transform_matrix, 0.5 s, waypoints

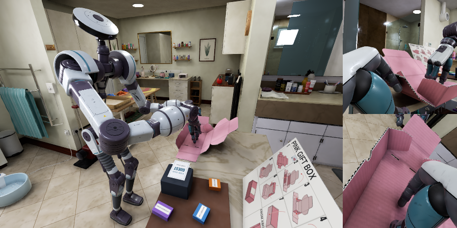R 650 83 27, 15 -14 -98, 12 99 -12, 16, tips 22 32 153, 23 84 154, 9 54 93. L 580 353 47, 15 -81 -56, -77 26 -59, 19, tips 21 -31 153, 23 -86 155, 9 -55 93. Base. Camera 835 -812 585, -34 86 -38, 93 36 -3
right matrix: -0.981 0.117 0.155 0.650 0.096 0.986 -0.135 0.083 -0.168 -0.118 -0.979 0.027; gripper: 0.016; thumb: 0.022 0.032 0.153; index: 0.023 0.084 0.154; middle: 0.009 0.054 0.093
left matrix: -0.623 -0.767 0.151 0.580 -0.520 0.262 -0.813 0.353 0.584 -0.585 -0.562 0.047; gripper: 0.019; thumb: 0.021 -0.031 0.153; index: 0.023 -0.086 0.155; middle: 0.009 -0.055 0.093
base: 0.000 0.000 0.000

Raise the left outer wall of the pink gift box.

right matrix: -0.983 0.118 0.143 0.650 0.095 0.983 -0.155 0.082 -0.159 -0.139 -0.977 0.011; gripper: 0.025; thumb: 0.022 0.033 0.153; index: 0.021 0.101 0.157
left matrix: -0.853 -0.515 0.084 0.597 -0.399 0.541 -0.741 0.322 0.336 -0.665 -0.667 0.062; gripper: 0.018; thumb: 0.021 -0.032 0.153; index: 0.022 -0.086 0.154
